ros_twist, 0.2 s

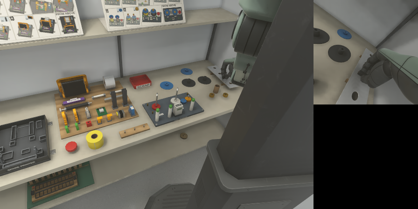R 716 -322 48, 0 0 -100, 97 24 0, 6, tips 20 43 148, 30 68 150, 9 69 149, -13 52 67. Base. Camera -332 297 747, 74 -11 -67, -10 -99 6

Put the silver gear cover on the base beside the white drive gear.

twist: {linear: {x: -0.001, y: 0.001, z: 0.003}, angular: {x: 0.00, y: 0.00, z: 0.00}}
gripper: {position: 0.000}
thumb: {thumb_x: 0.000, thumb_y: 0.000, thumb_z: 0.000}
index: {index_x: 0.000, index_y: 0.000, index_z: 0.000}
middle: {middle_x: 0.000, middle_y: 0.000, middle_z: 0.000}
ring: {ring_x: 0.000, ring_y: 0.000, ring_z: 0.000}
cmd_vel: {linear: {x: 0.000, y: 0.000}, angular: {z: 0.00}}
